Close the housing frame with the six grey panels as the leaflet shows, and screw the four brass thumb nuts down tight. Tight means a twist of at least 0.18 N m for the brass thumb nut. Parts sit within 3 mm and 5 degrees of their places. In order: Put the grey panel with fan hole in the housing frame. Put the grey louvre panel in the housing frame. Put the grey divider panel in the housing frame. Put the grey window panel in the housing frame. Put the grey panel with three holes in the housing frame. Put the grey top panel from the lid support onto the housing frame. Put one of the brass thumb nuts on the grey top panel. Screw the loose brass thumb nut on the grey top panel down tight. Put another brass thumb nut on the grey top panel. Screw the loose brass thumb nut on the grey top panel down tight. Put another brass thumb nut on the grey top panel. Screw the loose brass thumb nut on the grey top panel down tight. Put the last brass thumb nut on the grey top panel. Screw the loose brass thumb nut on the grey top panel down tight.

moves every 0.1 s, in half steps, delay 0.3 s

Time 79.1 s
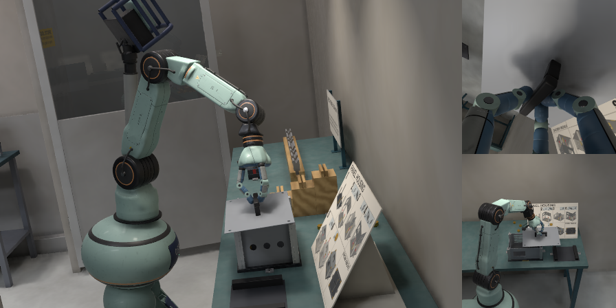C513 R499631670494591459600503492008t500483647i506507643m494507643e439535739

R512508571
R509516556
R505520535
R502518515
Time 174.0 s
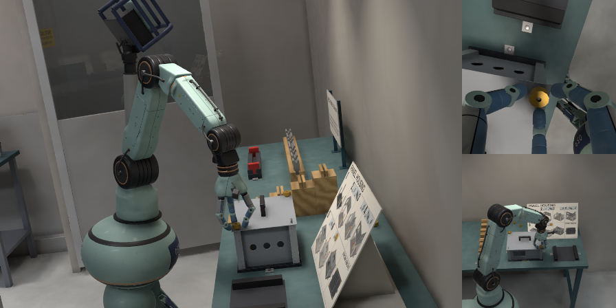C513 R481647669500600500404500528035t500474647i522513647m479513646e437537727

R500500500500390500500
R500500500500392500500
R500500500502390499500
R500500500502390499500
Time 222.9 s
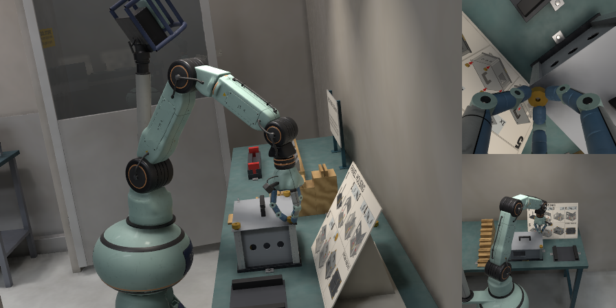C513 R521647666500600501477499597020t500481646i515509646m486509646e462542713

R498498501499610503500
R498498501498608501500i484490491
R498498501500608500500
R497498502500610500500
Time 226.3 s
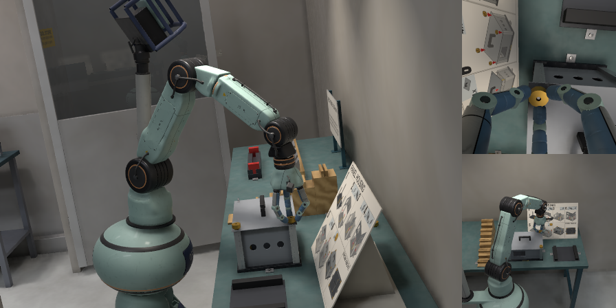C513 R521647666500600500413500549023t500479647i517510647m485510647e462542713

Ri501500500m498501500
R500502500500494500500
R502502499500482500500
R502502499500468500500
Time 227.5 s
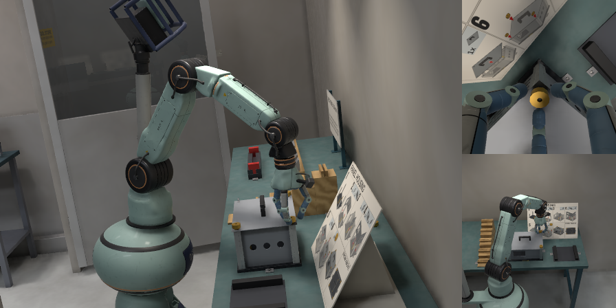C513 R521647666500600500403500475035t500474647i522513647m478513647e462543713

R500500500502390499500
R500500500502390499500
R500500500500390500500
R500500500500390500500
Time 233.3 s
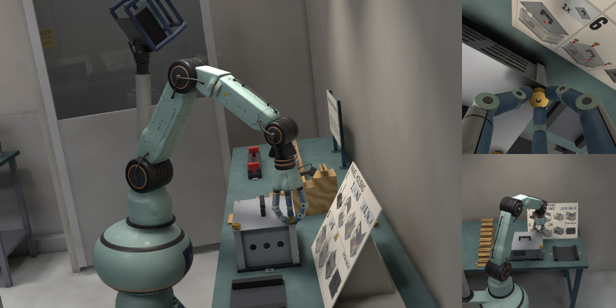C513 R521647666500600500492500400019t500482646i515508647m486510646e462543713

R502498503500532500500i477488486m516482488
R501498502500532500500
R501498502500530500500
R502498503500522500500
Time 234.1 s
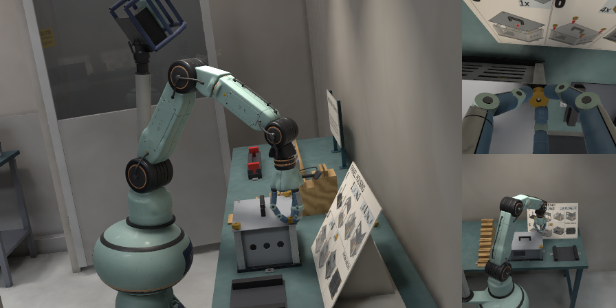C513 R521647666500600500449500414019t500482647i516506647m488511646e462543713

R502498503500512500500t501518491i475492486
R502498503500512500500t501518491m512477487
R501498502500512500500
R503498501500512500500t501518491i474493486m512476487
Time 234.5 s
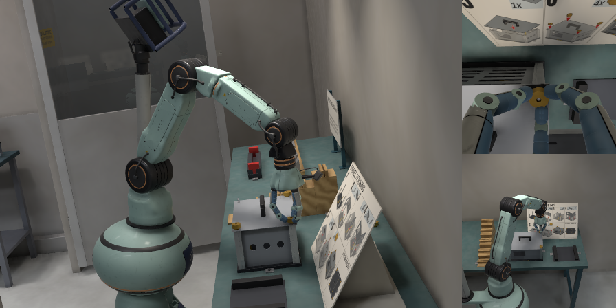C513 R521647666499600500442500418019t500482647i516506647m487511646e462543713

R503498501500510500500
R500500500500498500500
hold
Rt501518490i474494486m511476487
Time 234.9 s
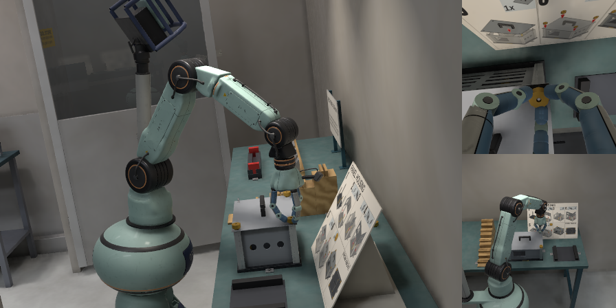C513 R521647666499600500435500424019t500482647i516506647m487511646e462543713

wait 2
Rt501515493i480493490m511481490
Rt500506498i492498497m505494497
Rt500499500i501501500m499500500
Rt500497500i502502500m497501500
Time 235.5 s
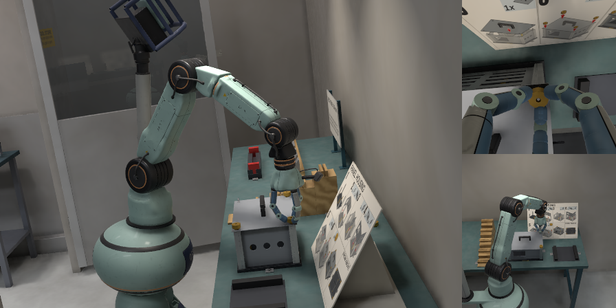C513 R521647666499600500437500423019t500482646i516507647m487510646e462543713

Rt500495500i503503500m495501500
Rt500490499i508507499m490503500
Rt500493499i507506499m490502500
Rt500496500i504504500m494501501
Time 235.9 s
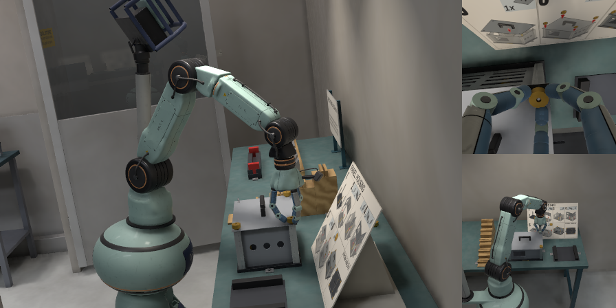C513 R521647666499600500436500423025t500479647i519508647m484513646e462543713

hold
hold
hold
hold
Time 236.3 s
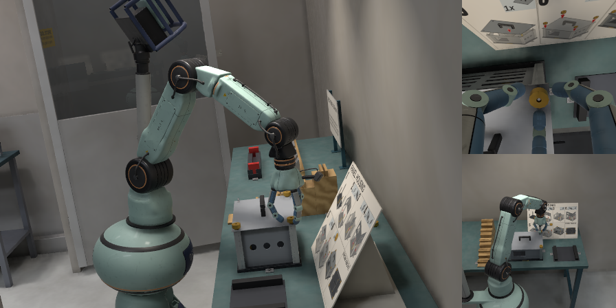C513 R521647666499600500436500423041t500472647i525514647m476514647e462543713

R500502500
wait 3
R501482502
R505464504499498498500
R514452517498486494500
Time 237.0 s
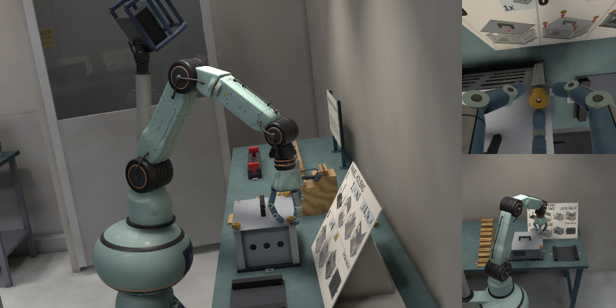C513 R521647666499600500436500423041t500472647i525514647m476514647e462543713

R524452537494470487500m499500500
R539474561489448479500
R552500578482430471500
R557512582476426470500
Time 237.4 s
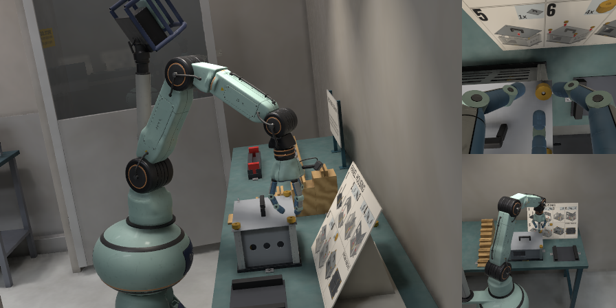C513 R523639668503600499442501418041t500472647i525514647m476514647e460540715

R560514583474426474500i501501500
R562516579472426482500
R569516575472426489500
R576518570475426502500
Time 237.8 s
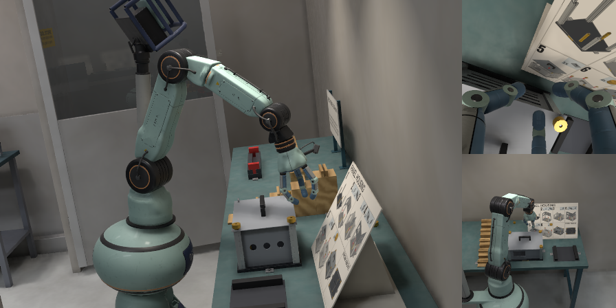C513 R535639685525596491489493401041t500472647i524514647m475514647e454535725

R580518565477428512500
R585518559482430521500
R588520553489432528500
R591526549495432529500
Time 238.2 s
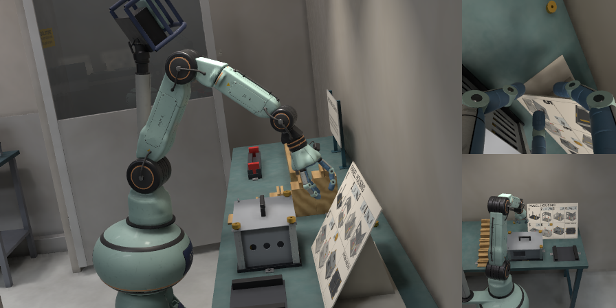C513 R551642701534594489543474414042t500472647i525515647m475514647e458537729

R590534545498436527500
R585546536500444522500
R578558529501456516500
R567566519502470511500
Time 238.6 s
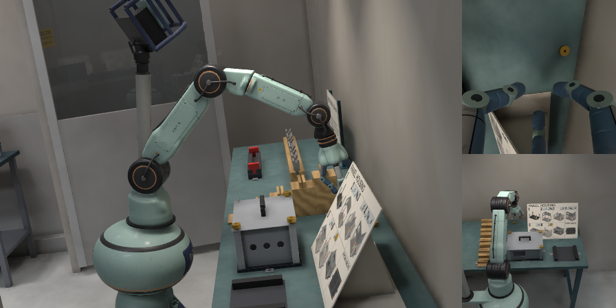C513 R570647712517598495585482450042t500472647i525515647m475514647e478550729

R556568509502482506500
R542558502501492502500
R528548499
R518536498499498498500
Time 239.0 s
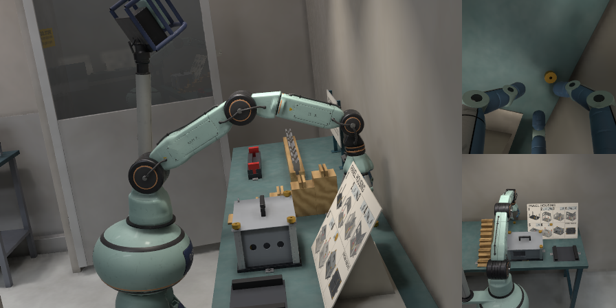C513 R586661718505600500597495477042t500472647i525515647m475514647e498575729

R512524500
R507510500
hold
hold
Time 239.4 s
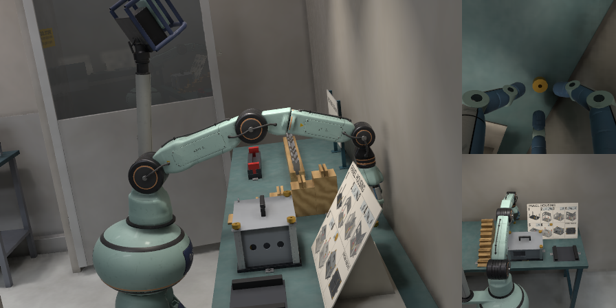C513 R592670718505600500598495480042t500472647i525515647m475514647e504591729

hold
R499512498502502499500
R499526498t500501500i498499499m502499499
R500532500500502500500i498499500m501500500
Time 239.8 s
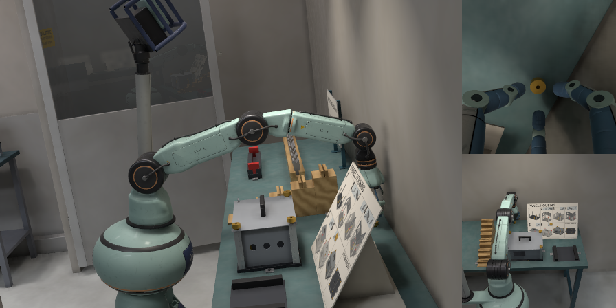C513 R592671718505600499598495480042t500472647i525515647m475514647e505592729

R500532500i499499500m502499500
R500526500t500504498i495497498m506497498
R500518500t500501500i499500500m501500500
R500508500
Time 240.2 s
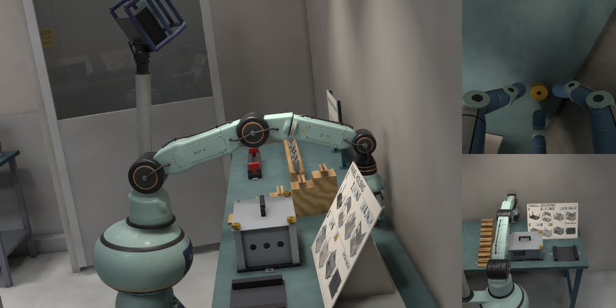C513 R592677718505600500598495479039t500472647i524514647m476514647e505595729

R500502500
Rt500504500i497498500m504497500
Rm504497500
Rt500505500i496497500m504497500
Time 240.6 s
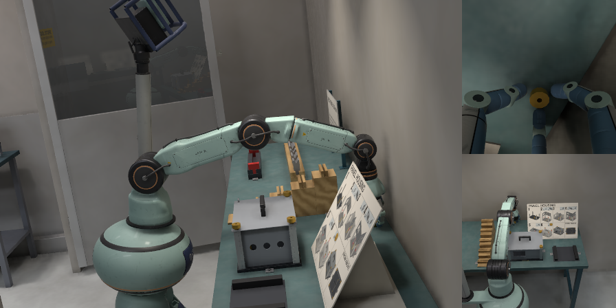C513 R592680718505600500598495479036t500474646i523513646m478513647e506596729

Rt500504500i496498500m504497500
Rt500504500i496498500m504498500
Rt500504500i496498500m505497500
Rt500504500i496497500m501500500
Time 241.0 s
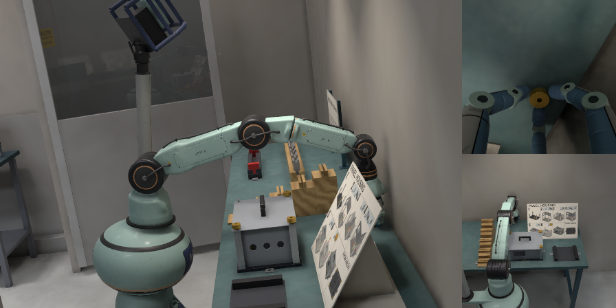C513 R592680718505600500598495479026t500479646i519511646m482510647e506596729

Rt500502499i496498498m505498498
Rt500507497i490494495m511494494
Rt500508496i489493494m513492493
Rt500508496m512493494
Ri489494494
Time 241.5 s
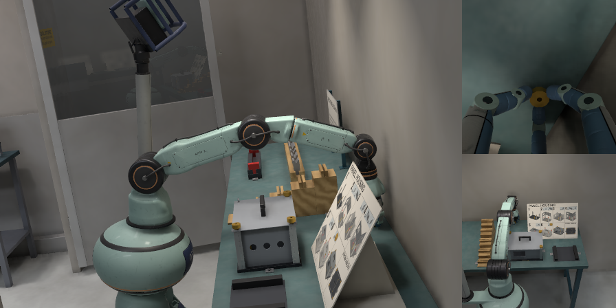C513 R592680718505600500598495479022t500482647i517510647m484509647e506596729

hold
hold
R500482500
R500462500
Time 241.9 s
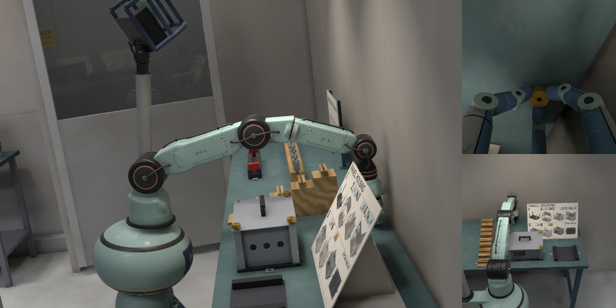C513 R592680718505600500598495479020t500482646i516509646m485508646e506596729

R500440500
R498424501
R489406502500492500500
R476402503498480501500
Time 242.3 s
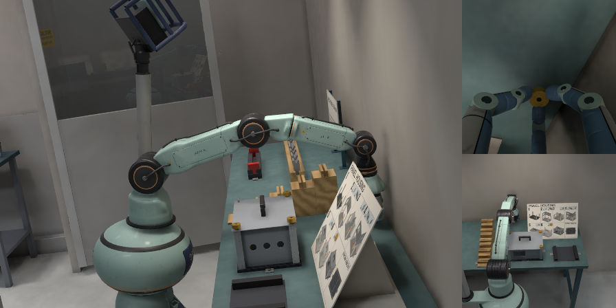C513 R592674718505600500598495479020t500482646i516509646m485508646e505592729

R451414505498462501500t500509496i488494494
R428430506497444502500m512493494
R410450508497428502500t500510495i487493493m513493493
R398468511497418502500t500511495i485492492m515492492
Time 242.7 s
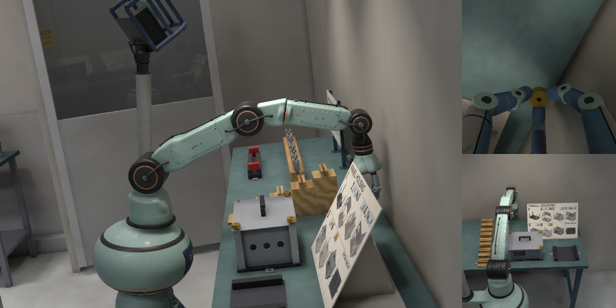C513 R590656718505600500599495486020t500482646i516509646m485508646e501582729

R395478510495416503500t500512494m515492491
R395482510496416505500
R396484512498414504500
R396482512498414504500
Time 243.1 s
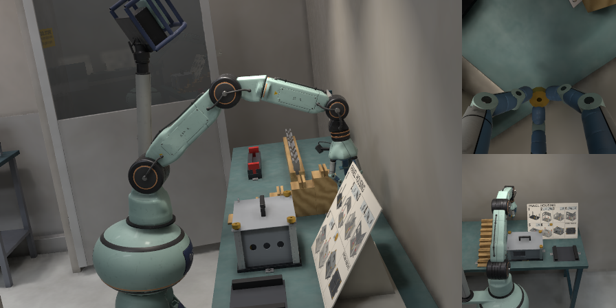C513 R568645720505600500590495544020t500482646i516509646m485508646e481553732

R393482511496416505500
R393482511498416504500
R396482512498416504500
R395482510498414504500
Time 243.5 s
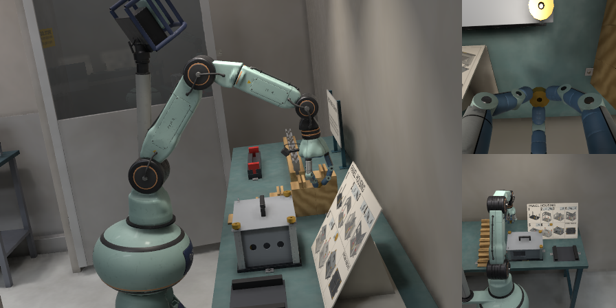C513 R544641723504600500545499589019t500483646i516509646m485508646e463539734

R395482510498414504500
R395482510498414504500
R395482510498414504500
R395484510499414506500
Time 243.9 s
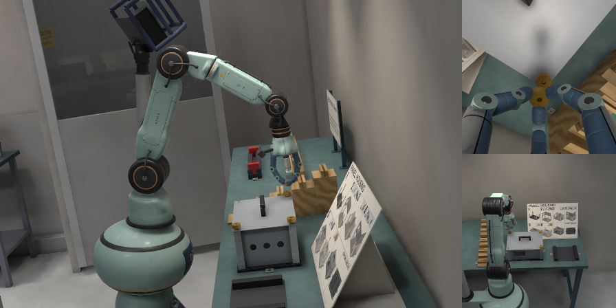C513 R524638725503600500490501600019t500483646i516509646m485508646e448532736

R402492510500420504500
R414502510500428504500
R433518507499446503500t500511495i484491491m515492492
R456532505499464503500
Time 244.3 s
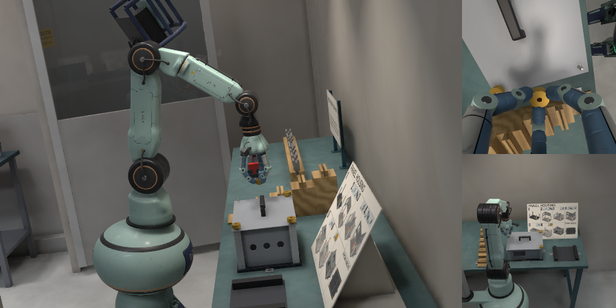C513 R498634728501600499426501568019t500483646i516509646m485508646e422526739

R479534501499482503500
R494526502501494502500
R498512501
R500502500500500500500
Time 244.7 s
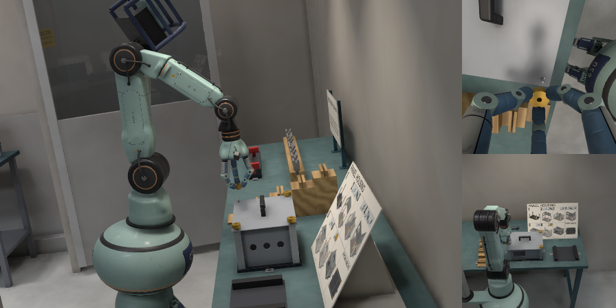C513 R485638729500600499408500538019t500482646i516509646m485508646e415526740

hold
hold
R501502497
R501506494
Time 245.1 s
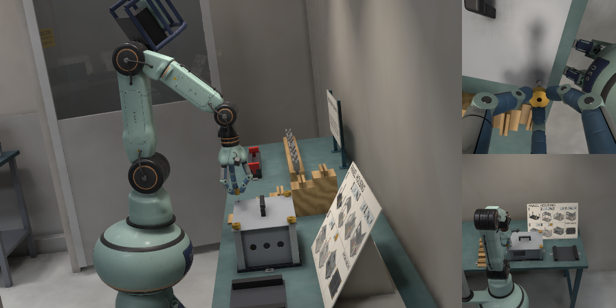C513 R484641730500600500406500535019t500482646i516509646m485508646e417526740

R503508493498498501500
R501508494
R501508497
R500510500
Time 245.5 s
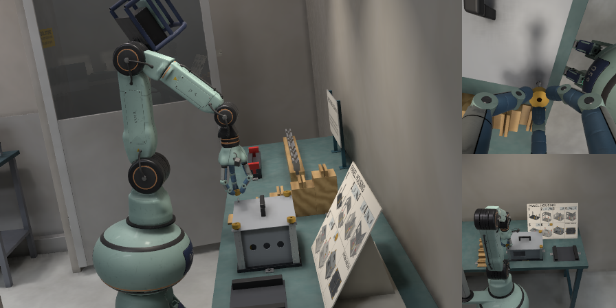C513 R484642729499600499406500535019t500482646i516509646m485508646e418526740

R500510500
R500510500
R500510500
R500510500
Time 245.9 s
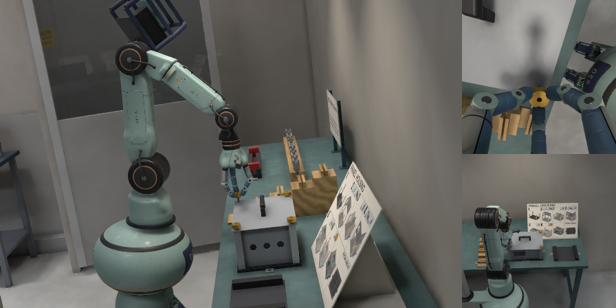C513 R485644728499600499406500535019t500482646i516509646m485508646e420526740

R500508500
hold
hold
R499502498499526498500
